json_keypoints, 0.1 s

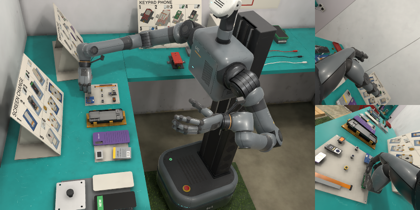R 607 -309 14, -2 -4 -100, 36 93 -5, 0, tips 17 37 107, 25 56 109, 6 44 69, -13 40 61. L 393 318 380, 60 -79 10, -80 -60 -1, 96, tips 17 13 122, 29 -106 123, 6 -107 125, -18 -107 121. Base. Camera 855 1019 1164, -33 -66 -68, -92 39 7
{"right": {"points": [609.0, -304.0, 133.9, 603.2, -318.7, 14.5, 610.4, -300.0, 13.5], "thumb": [17.4, 36.6, 107.4], "index": [24.7, 55.9, 108.8], "middle": [5.6, 43.7, 69.0], "ring": [-13.2, 40.5, 61.3]}, "left": {"points": [320.3, 413.1, 368.8, 346.3, 282.9, 379.8, 438.7, 353.0, 380.7], "thumb": [16.8, 12.6, 122.0], "index": [29.1, -105.9, 123.5], "middle": [5.6, -106.9, 124.6], "ring": [-18.0, -107.0, 121.0]}, "base": [0.0, 0.0, 0.000]}

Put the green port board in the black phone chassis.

{"right": {"points": [607.7, -300.1, 147.9, 601.9, -314.7, 28.5, 609.2, -296.1, 27.5], "thumb": [18.4, 40.6, 105.4], "index": [24.8, 52.9, 107.3], "middle": [5.6, 43.7, 66.0], "ring": [-13.2, 41.5, 58.3]}, "base": [-0.1, 0.0, 0.000]}
